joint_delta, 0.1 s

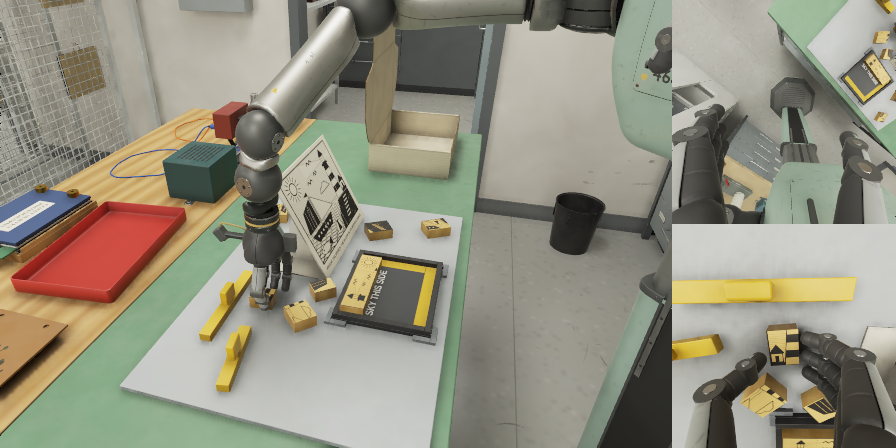R joints 88 41 -126 73 -53 9 -111, 578 -368 38, 1 0 -100, -56 -83 -1, 39, tips 0 -29 145, 23 28 146, 0 28 146, -23 28 146. L joints 155 36 -100 131 -75 58 -82, 312 126 523, 0 0 -100, 0 -100 0, 126, tips 0 76 145, 23 -74 147, 0 -74 147, -23 -74 147. Torso joints 904. Base. Camera 728 335 611, -32 -79 -52, -92 38 -1

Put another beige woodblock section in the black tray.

R497499500497503499500492t500505500i500495500m500495500r500496500 B500500500
